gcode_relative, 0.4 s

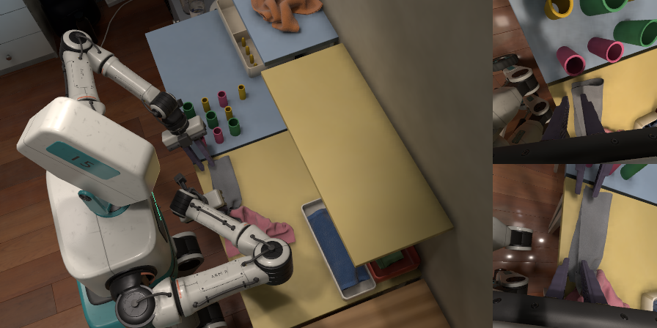R 291 67 31, 31 22 -92, 95 -7 31, 24. L 305 229 34, 23 -39 -89, 96 -7 27, 25. Base. Camera 267 -600 1515, 9 46 -88, 93 -35 -9

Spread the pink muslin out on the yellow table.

T1 G91 G1 X-1.9 Y-1.0 Z21.8 A0.5 B5.9 C0.0 S24.1
T2 G91 G1 X-3.7 Y0.7 Z17.2 A0.1 B5.8 C0.1 S24.7
